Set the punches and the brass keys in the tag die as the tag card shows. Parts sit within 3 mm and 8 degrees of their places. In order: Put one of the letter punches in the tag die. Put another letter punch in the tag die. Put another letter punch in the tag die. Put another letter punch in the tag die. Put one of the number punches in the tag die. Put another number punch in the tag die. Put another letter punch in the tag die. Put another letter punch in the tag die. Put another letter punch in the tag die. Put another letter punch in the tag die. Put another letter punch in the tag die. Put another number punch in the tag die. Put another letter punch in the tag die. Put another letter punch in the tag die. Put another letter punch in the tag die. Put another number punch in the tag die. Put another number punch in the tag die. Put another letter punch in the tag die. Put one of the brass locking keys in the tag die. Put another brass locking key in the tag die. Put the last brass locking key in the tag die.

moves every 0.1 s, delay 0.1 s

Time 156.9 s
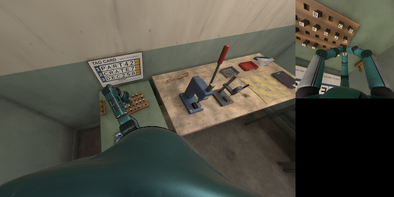C558 R459677349488599508410493457010t500486652i512507653m489506652e485632285

R492503459499460499500i493494496m505496497
R493503463500463499500i493494496
R493504465500466499500i493494496
R493507469500470499500i493494496
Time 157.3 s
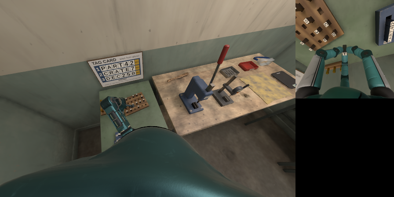C558 R455678331487599501449494414010t500486652i512507653m489506652e492641269

R494512473500475499500t500504498i495495497m503498499
R496517480499481500500i495495497
R498521489499489500500t500505498i495495497
R499520496500496500500i495495497
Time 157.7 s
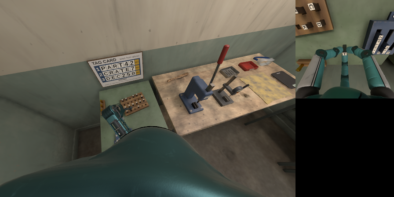C557 R453684321489599496481494402011t500485652i512507653m489507653e498644259

R500517499i496495497m503498498
R500513500i495495497
R500509500i495495497
R500505500i495495498
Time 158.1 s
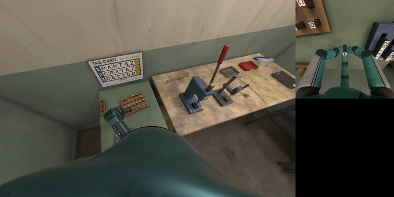C558 R453691320490599496482494402011t500486652i512507653m488507652e499645257

Ri495495497
R501500500i495495497
Ri495495497
Ri495495497m502498499
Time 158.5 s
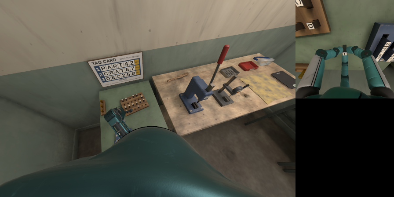C558 R453692320490599496482494402011t500486652i512507653m488507652e499645257

R500501500500501501500i495495497m502498499
R500504499500504502500i495495497m502498499
R500507499500505501500i495495497m502498499
R500507499i495495497m502498499
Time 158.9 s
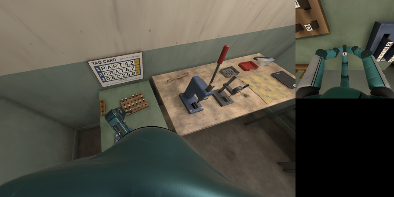C558 R453694320488599496478494403011t500486652i512507653m488507653e500645256

R500505500i495495497m502498499
R500504500i495495497m502498499
R500503500i495495497m503498499
R500502500i495495497
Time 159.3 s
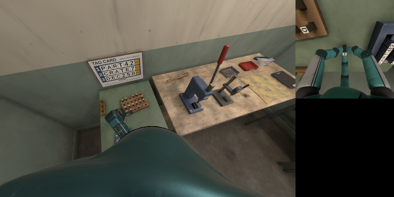C558 R453696320488599497477494403011t500486652i512507653m488507653e500645256

R500501500i495495497m503497499
Ri495495497m502498499
Ri495495497m502498499
Ri495495497m502498498
Ri495495497m502498498
R500501500t500503499i498497499m501499500
Rt500499500i500500501m500500501
Ri501501500m499500500
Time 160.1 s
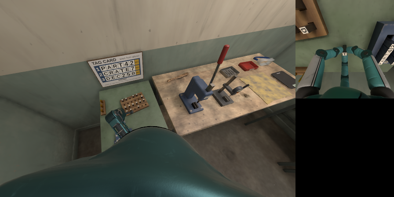C558 R453696320488599497477494403012t500485653i512507653m488507653e500645256

Rt500498500i501501500m499501500
Rt500498500i502501499m498501500
Rt500497500i503502500m497502500
hold
Rt500499500m497502500
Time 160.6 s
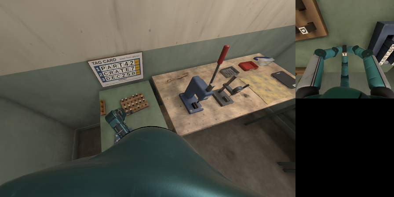C558 R453696320488599497477494403017t500482653i515508653m486508653e500645256

Ri501501500m498501500
hold
R500498500
R500494500499501500500
R499489500499504498500
